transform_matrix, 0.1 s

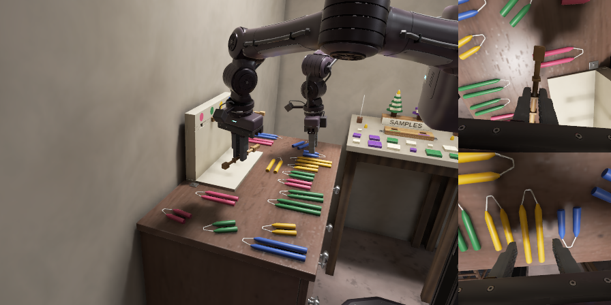R 412 -168 63, -12 0 -99, 1 -100 0, 53. L 561 200 150, -1 -11 -99, 96 -28 2, 11. Base. Camera 301 953 501, 33 -86 -40, -93 -37 3
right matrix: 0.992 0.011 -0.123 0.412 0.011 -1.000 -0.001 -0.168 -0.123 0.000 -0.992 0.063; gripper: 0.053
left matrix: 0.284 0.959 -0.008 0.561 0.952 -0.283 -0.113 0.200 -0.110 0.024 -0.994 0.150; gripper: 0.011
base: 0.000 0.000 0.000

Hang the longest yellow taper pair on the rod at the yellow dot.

left matrix: -0.097 0.995 0.000 0.559 0.990 0.096 -0.103 0.178 -0.103 -0.010 -0.995 0.164; gripper: 0.000
